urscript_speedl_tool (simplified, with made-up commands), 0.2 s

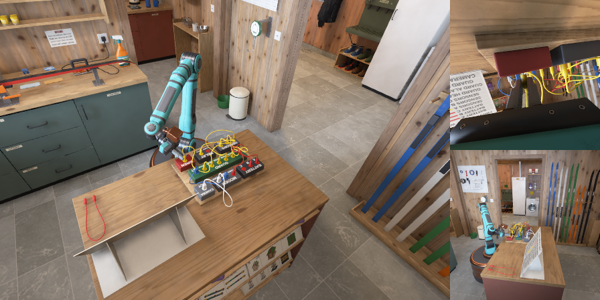R -187 901 925, 78 35 -52, 55 0 83, 12. Base. Camera 979, 3 67 74, 100 -4 0

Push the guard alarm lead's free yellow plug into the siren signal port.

speedl(in_tool([0.023, 0.002, 0.012, -0.01, 0.01, 0.00]), a=5)
rq_move(255)
set_base([0.000, 0.000, 0.00])
